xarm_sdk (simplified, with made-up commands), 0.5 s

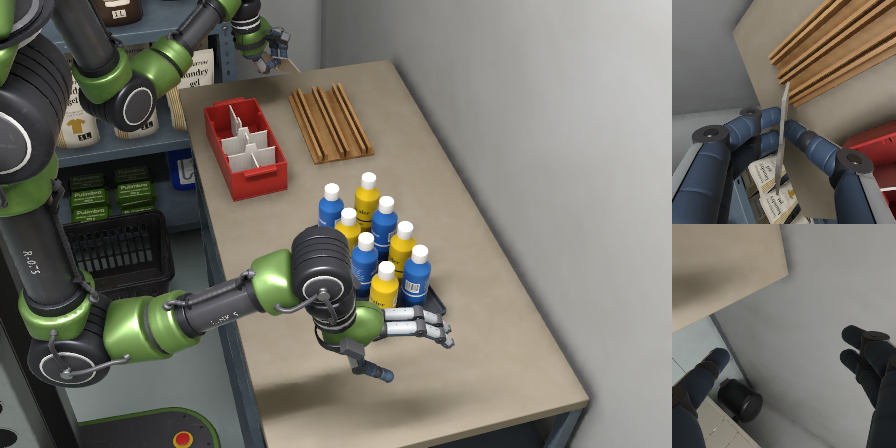R 523 -287 238, 78 -11 -62, 61 -9 78, 100, tips 0 -59 146, 12 58 147, -12 58 147. L 471 558 179, 48 41 -77, -41 -68 -61, 0, tips 0 7 145, 12 -9 146, -12 -9 146. Base. Camera 249 -890 1153, 17 68 -71, 98 -22 3
right.set_servo_cartesian([523.2, -287.5, 238.2, 128.3, 0.0, 81.8])
right.set_gripper_position(671)
right.move_thumb(0.0, -58.5, 145.8)
right.move_index(11.5, 58.2, 146.6)
right.move_middle(-11.5, 58.2, 146.9)
left.set_servo_cartesian([471.1, 558.2, 178.6, -141.7, -9.1, -38.1])
left.set_gripper_position(0)
left.move_thumb(0.0, 6.7, 145.1)
left.move_index(11.5, -9.3, 146.3)
left.move_middle(-11.5, -8.7, 146.2)
base.move(0.0, 0.0, 0.0)

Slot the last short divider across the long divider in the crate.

right.set_servo_cartesian([523.3, -287.6, 238.2, 128.3, 0.0, 81.8])
right.set_gripper_position(674)
right.move_thumb(0.0, -58.8, 145.8)
right.move_index(11.5, 57.8, 147.5)
right.move_middle(-11.5, 58.3, 146.9)
left.set_servo_cartesian([427.6, 533.8, 177.2, -155.2, 21.9, -87.5])
left.move_thumb(0.0, -0.9, 141.9)
left.move_index(11.5, -3.3, 144.2)
left.move_middle(-11.5, -2.1, 143.6)
base.move(0.2, -0.1, 0.0)
